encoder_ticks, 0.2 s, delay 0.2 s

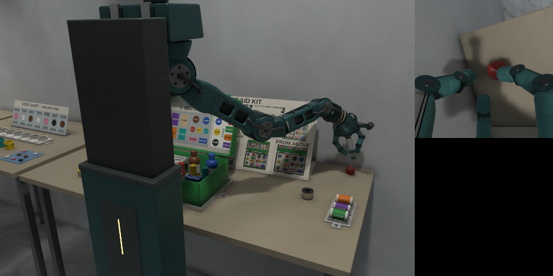R joints 34 50 53 -15 -43 -163, 641 -411 887, 26 -26 -93, -65 66 -37, 33, tips 0 -20 153, 24 14 152, -24 14 153. Torso joints 610. Base. Camera -704 -561 1391, 82 47 -33, 49 -87 -3
2432,2613,2656,1878,1564,190,33,0,-20,153,24,14,152,-24,14,153,610,0,0,2048

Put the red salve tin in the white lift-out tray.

2432,2609,2600,1869,1650,198,34,0,-20,152,24,13,152,-24,14,153,610,0,0,2048
